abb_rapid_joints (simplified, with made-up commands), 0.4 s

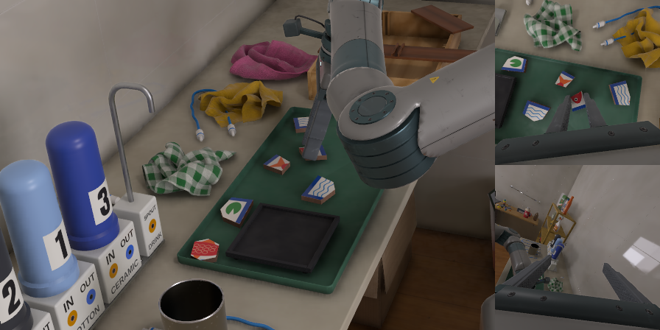R joints 63 31 -13 140 -113 87 7, 544 -103 485, 67 72 -21, 73 -56 40, 128. L joints 67 21 -79 110 -129 99 89, 591 39 26, 31 3 -95, 11 -99 0, 33. Torso joints 559. Base. Camera 430 1235 739, 19 -83 -52, -98 -17 -9
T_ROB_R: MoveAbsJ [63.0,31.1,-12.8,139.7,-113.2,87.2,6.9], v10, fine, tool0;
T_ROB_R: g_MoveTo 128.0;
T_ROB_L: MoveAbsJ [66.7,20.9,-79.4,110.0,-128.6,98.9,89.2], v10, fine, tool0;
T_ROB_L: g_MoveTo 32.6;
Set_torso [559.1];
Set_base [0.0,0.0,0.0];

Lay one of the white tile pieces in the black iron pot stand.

T_ROB_L: MoveAbsJ [69.8,27.7,-77.9,114.8,-123.2,94.8,74.4], v100, fine, tool0;
T_ROB_L: g_MoveTo 27.6;
